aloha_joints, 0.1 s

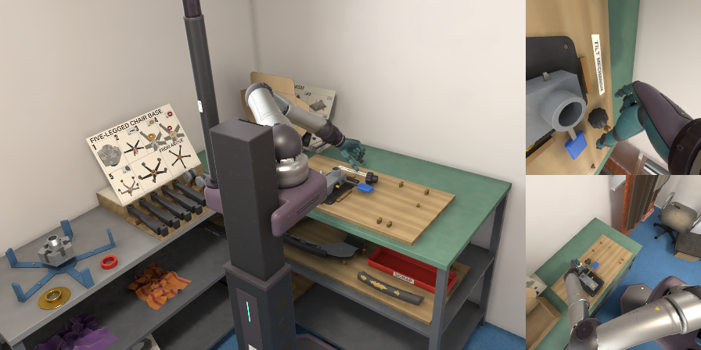R joints -51 86 -49 73 16 19 -1, 652 94 869, -1 -71 -70, 93 24 -26, 67, tips 15 -10 124, 15 101 125, 6 44 75, -10 40 66, -21 39 60. Torso joints 828. Base. Camera -884 -801 1853, 63 60 -49, 64 -76 -9
[-0.887, 1.507, -0.861, 1.270, 0.272, 0.332, -0.014, 0.69, 0.015, -0.010, 0.124, 0.015, 0.101, 0.125, 0.006, 0.044, 0.075, -0.010, 0.040, 0.066, -0.021, 0.039, 0.060, 0.828, 0.000, 0.000, 0.000]

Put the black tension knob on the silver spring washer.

[-0.860, 1.538, -0.850, 1.270, 0.274, 0.290, -0.014, 0.51, 0.015, 0.003, 0.124, 0.015, 0.089, 0.125, 0.006, 0.044, 0.074, -0.010, 0.040, 0.065, -0.021, 0.039, 0.059, 0.828, 0.000, 0.000, 0.000]
